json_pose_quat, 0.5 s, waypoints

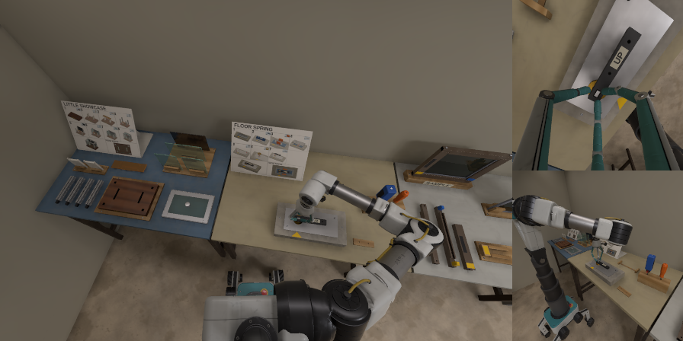R 396 -219 91, 1 0 -100, -98 18 -1, 24, tips 0 -23 200, 14 8 199, -14 8 200. Base. Camera 46 -9 1159, 50 0 -86, -1 -100 0
{"arm": {"position": [0.396, -0.219, 0.091], "rotation": [0.003, -0.641, 0.768, -0.001], "gripper": 0.024, "thumb": [0.000, -0.023, 0.200], "index": [0.014, 0.008, 0.199], "middle": [-0.014, 0.008, 0.200]}, "base": [0.000, 0.000, 0.000]}

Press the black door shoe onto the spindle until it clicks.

{"arm": {"position": [0.396, -0.220, 0.184], "rotation": [0.090, -0.636, 0.762, -0.081], "gripper": 0.081, "thumb": [0.000, -0.047, 0.200], "index": [0.040, 0.024, 0.200], "middle": [-0.041, 0.023, 0.200]}}
